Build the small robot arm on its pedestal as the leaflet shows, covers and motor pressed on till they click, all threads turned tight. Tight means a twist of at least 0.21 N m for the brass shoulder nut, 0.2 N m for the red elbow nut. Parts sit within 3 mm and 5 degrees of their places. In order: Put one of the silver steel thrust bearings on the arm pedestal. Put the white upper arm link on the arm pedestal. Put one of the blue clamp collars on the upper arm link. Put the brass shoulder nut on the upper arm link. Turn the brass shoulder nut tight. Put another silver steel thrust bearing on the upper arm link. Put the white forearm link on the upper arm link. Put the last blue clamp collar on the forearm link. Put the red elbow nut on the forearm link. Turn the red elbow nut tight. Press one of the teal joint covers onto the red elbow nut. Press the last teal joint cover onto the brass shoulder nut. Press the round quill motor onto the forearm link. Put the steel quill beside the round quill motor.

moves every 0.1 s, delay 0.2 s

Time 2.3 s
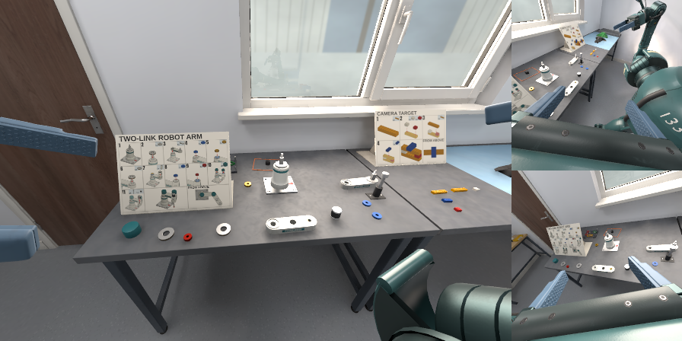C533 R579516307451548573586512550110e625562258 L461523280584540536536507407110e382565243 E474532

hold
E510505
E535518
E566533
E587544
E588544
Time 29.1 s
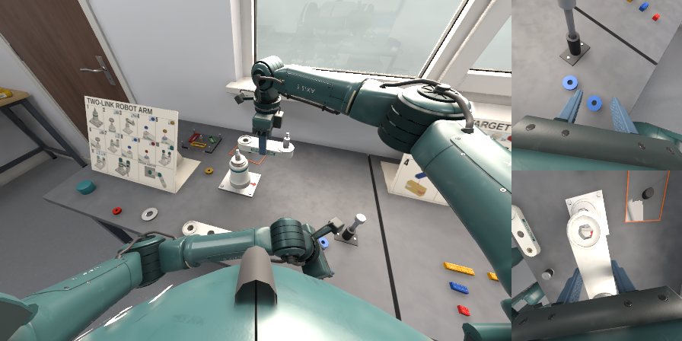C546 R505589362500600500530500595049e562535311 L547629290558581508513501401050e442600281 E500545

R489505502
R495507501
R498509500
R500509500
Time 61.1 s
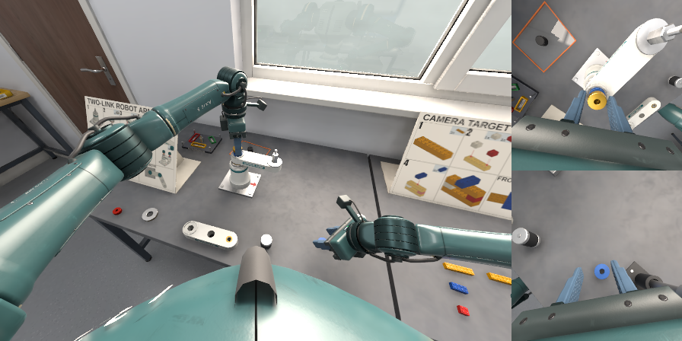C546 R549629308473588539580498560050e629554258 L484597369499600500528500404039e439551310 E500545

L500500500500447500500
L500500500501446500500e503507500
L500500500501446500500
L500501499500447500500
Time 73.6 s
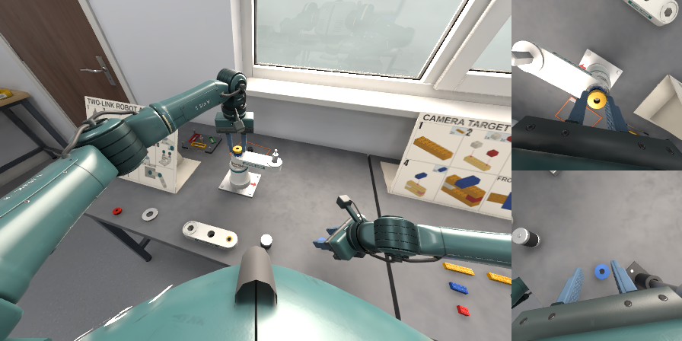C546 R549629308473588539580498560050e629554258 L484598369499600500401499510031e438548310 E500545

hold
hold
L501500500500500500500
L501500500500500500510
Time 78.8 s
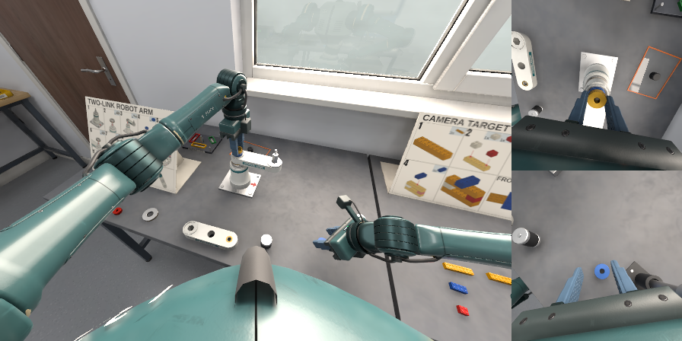C546 R549629308473588539580498560050e629554259 L484598368500600500549500587031e442558309 E500545

L500500502500555500500
L500500502500554500500
L501500502500555500500
L501500502501555500500e500498501
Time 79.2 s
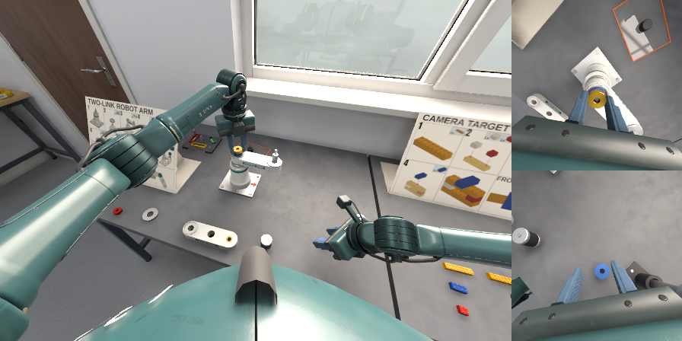C546 R549629308473588539580498560050e629554259 L484598368500600499599500514031e440555309 E500545

L501500502501555500500
L501500502501555500500
L502500502501555500500
L502500502500554500500
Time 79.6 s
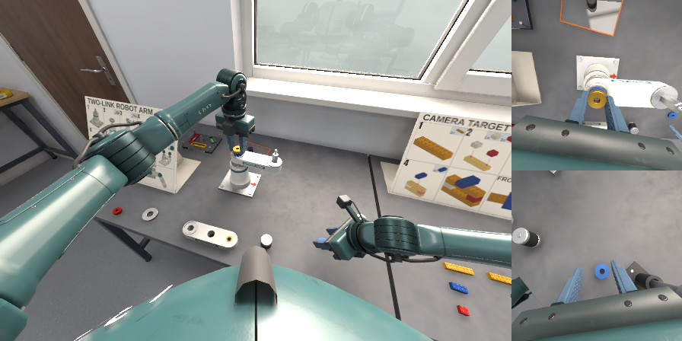C546 R549629308473588539580498560050e629554259 L484598368499600499584500445031e440554310 E500545

L502500502500555500500
L502500502500555499500
L502500501500555499500
L503500501500555499500
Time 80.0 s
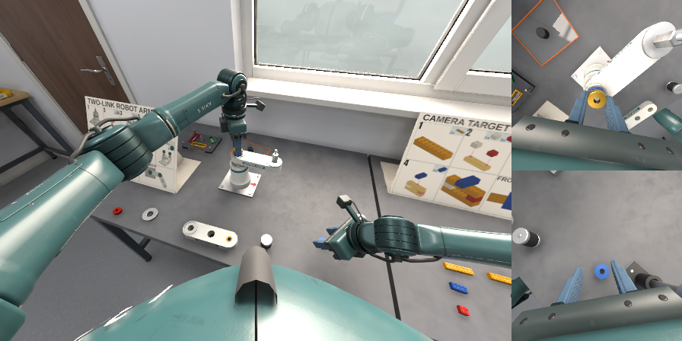C546 R549629308473588539580498560050e629554259 L484598368498600499517499401031e439551310 E500545

L503500501500555499500
L502500500500555499500
L502500500499554500500e502500500
L502500500499554500500
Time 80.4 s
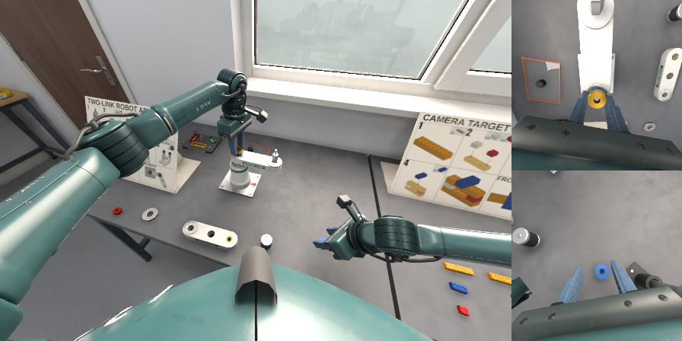C546 R549629308473588539580498560050e629554259 L484598369499600500439499421031e438549310 E500545

L502500500499555500500
L502500500499555500500
L501500500500555500500
L501500500500552500500
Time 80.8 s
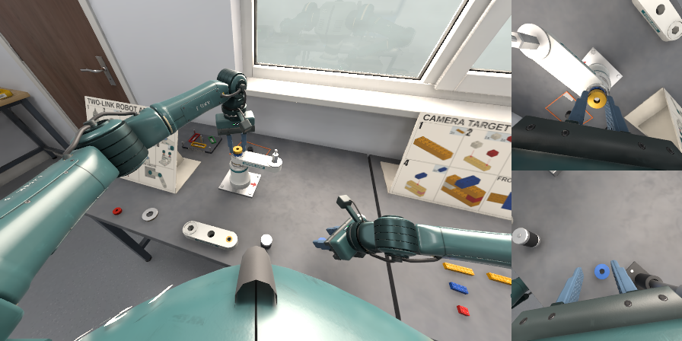C546 R549629308473588539580498560050e629554258 L484598369499600500400499490031e438549310 E500545

L501500500500532500500
L501500500500511500500
hold
hold
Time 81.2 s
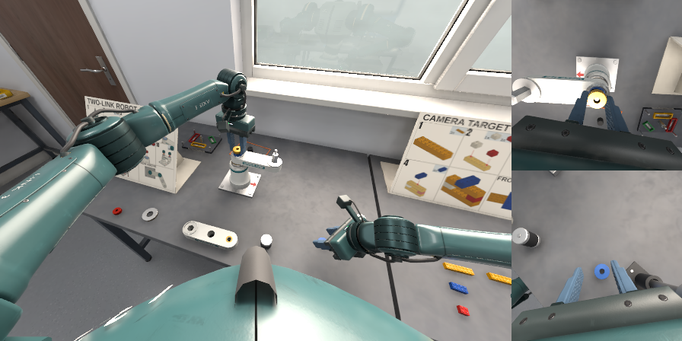C546 R549629308473588539580498560050e629554258 L484598369500600500412499547031e438548310 E500545

L500500500500500500510
L500500500500500500508
L500500500
hold
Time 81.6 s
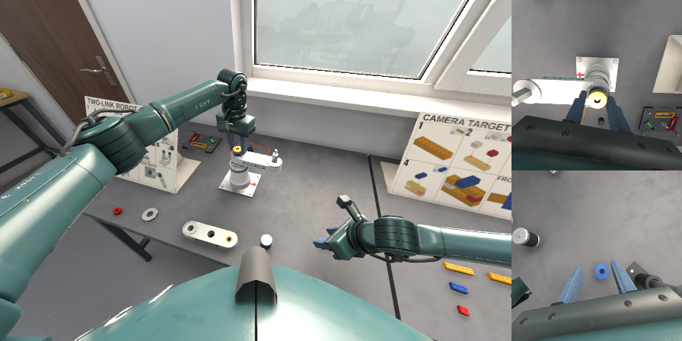C546 R549629308473588539580498560050e629554258 L484598369500600500412500548040e438548310 E500545

L500500500500496500500
L500500500500477500500
L500500500500457500500
L500500500500448500500
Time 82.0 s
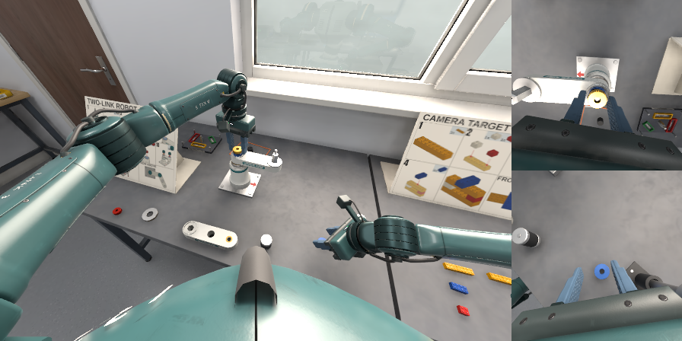C546 R549629308473588539580498560050e629554258 L484598369500600500409500542039e438548310 E500545

L500500500500446500500
L500500500500446500500e502506499
L500500500500446500500
L500501500500446500500
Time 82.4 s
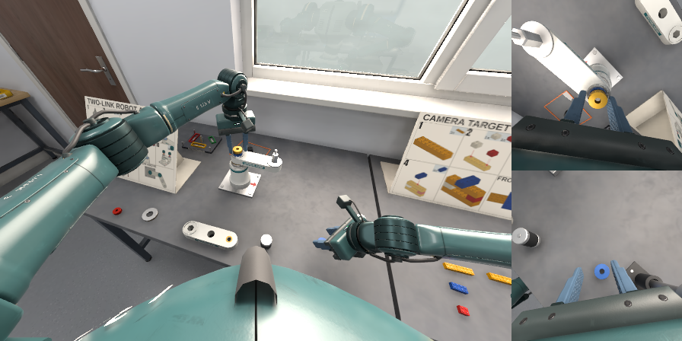C546 R549629308473588539580498560050e629554258 L484598369499600500406499466039e438548310 E500545

L499500500500445500500
L500500499500445500500
L500500500501446500500
L500500500501446500500
